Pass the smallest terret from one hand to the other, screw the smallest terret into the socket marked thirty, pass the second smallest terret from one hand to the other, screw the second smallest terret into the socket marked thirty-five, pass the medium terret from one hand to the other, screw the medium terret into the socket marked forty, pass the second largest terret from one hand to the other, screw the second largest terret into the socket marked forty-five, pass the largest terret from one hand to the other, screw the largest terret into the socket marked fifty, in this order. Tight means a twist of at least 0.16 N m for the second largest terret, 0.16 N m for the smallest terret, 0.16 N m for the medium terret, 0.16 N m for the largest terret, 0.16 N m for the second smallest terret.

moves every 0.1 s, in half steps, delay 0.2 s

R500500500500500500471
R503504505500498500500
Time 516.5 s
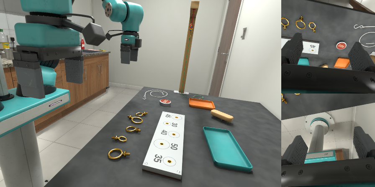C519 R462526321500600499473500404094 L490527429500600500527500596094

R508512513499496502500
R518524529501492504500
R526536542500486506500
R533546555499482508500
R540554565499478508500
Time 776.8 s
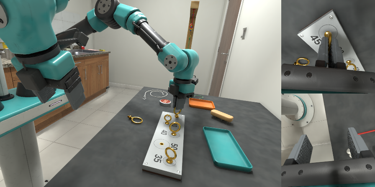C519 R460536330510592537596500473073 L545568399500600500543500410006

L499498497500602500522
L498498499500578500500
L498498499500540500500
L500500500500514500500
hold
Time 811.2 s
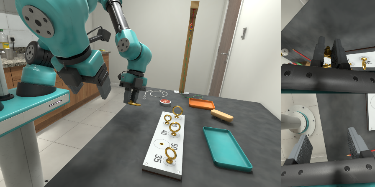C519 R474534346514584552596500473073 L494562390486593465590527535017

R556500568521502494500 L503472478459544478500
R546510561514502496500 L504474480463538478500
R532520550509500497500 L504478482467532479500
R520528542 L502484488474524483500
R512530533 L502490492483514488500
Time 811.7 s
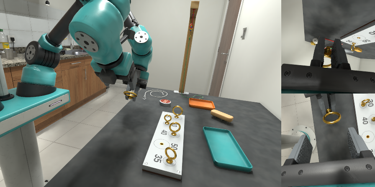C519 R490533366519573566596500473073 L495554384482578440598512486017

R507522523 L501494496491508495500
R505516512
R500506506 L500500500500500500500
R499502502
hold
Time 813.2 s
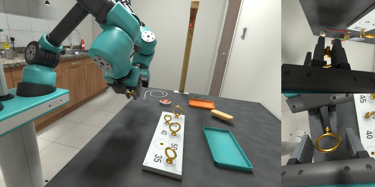C519 R494543377520571568596499473065 L496552382481571432596500473017

hold
R500500500498502499460
R500500500498500499460
R498500499500500500460
R501502498500500500460
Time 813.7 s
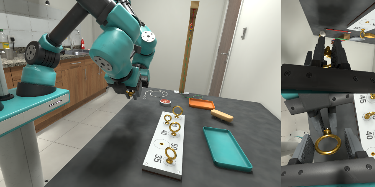C519 R495543378520571567596499472057 L496552382481570432596500473017

R501500498501500498490
R501500498500500500490
R500500500500500500490
hold
hold
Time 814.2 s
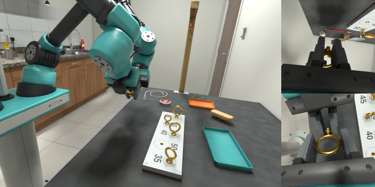C519 R494543378520571568596499473049 L496552382481571432596500473017

hold
hold
hold
L499500502500500500517
hold
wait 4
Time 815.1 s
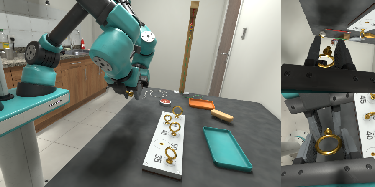C519 R495544378520571568596499473049 L496552382481571432596500473034

R501498498 L501498504
R499496496 L503498511
R504494489496500501500 L506496527
R510494480489500503500 L511494545502500501500
R522500469479498506500 L512490562509500499500
R536506459470498509500 L507486576516500495500
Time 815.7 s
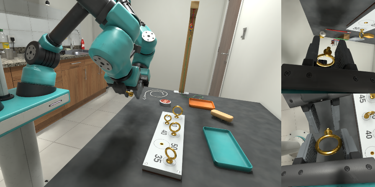C519 R495543377520572567596499473049 L496551385481571432596500473034

R546512454461498511500 L502480587525500493540
R554518450455498511500 L496478593535500490540
R556522449452498512500 L491476596540500487540
R558524449452498512500 L490474598542500488540
R557526453454496513500 L489472599543500489540
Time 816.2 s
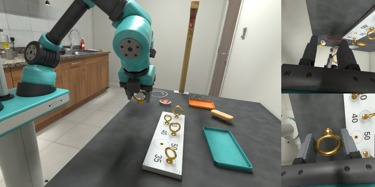C519 R505545365512590543597499475049 L497547407485583446596500473045

R551530458460496513500 L487472599544500487500
R542536467468498509500 L489472595542500488500
R530544478480500504500 L491476587539500489500
R521548488489500503500 L492480571532500491500
R514548494 L496486547521500492500
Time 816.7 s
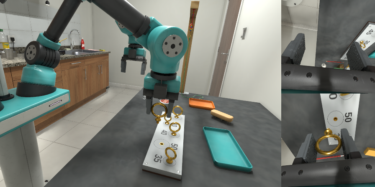C519 R520552353501600506598500478049 L494539434495598482596500473090

R508540501 L498492527514500496500
R504526501 L499498510
R502514501
hold
R501500498
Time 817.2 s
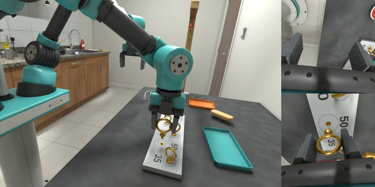C519 R523563352500600501597500478049 L493536445500600500596500473094

hold
hold
R499508497498500499500
R497516497496500499500
R498516499
R501512504
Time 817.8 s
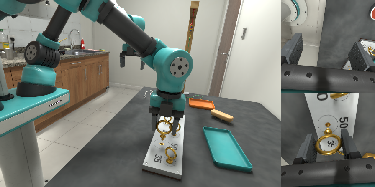C519 R524564351500600500597500478049 L493536445500600500596500473094

R503510505
R503506503
R501504503
R499504502
R501504503
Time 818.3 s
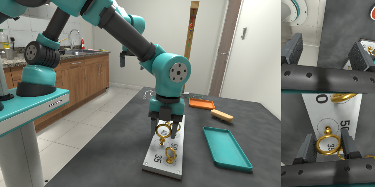C519 R524568352500600499598499478049 L493536445500600500596500473094

R501502503
R501500498
R499502496500500500500
hold
R501504498
hold
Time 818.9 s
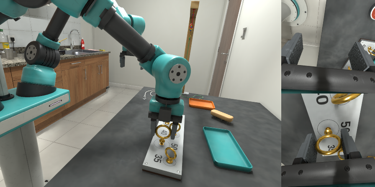C519 R524569352500600499598500478049 L493536445500600500596500473094

L500500500
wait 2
R501504498500522500500
R500502500500548500500
R501502498500572500500
R501502498499590502500
R501502498499596502500
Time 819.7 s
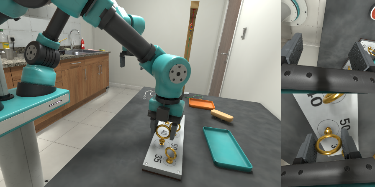C519 R524569352500600499589499455049 L493536445500600500596500473094

R501502498500598500500
R501502498500598500500
R501502498499596502500
R501502498499596502500
R501502498500600500500
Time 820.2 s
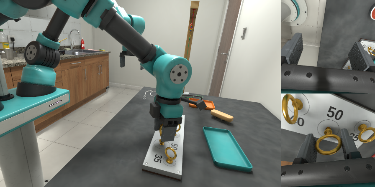C519 R524569352500600499518499402049 L493536445500600500596500473094

R501502498498598499500
R501502498498596499500
R501502498498596499500
R501502498500598500500
R499502497499598502500
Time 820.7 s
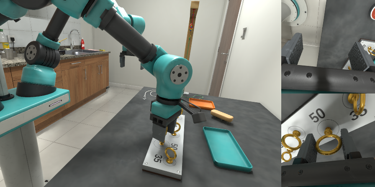C519 R524569351499600500432500427049 L493536445500600500596500473094

R499502497499598502500
R499498497497598501500
R499496497497594501500
R501494498499578502500
R501494498499558502500
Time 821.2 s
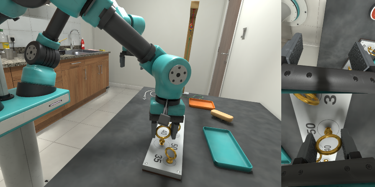C519 R523569351500600500401500512049 L493536445500600500596500473094

R501494498499534502500
hold
hold
R501494498502500501511
hold
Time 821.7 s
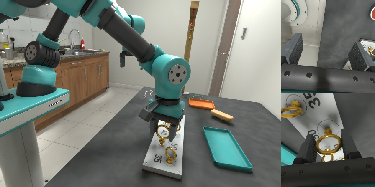C519 R523569351500600500412500547049 L493536445500600500596500473094

hold
hold
R500500500499494502500
R500502500500474500500
R501502503500450500500
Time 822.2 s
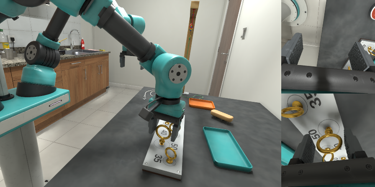C519 R523568351500600501411500546060 L493536445500600500596500473094

R502498501500428500500
R502496501500412500500
R500494500501406498500
R501494503501402498500
R501494503500402500500
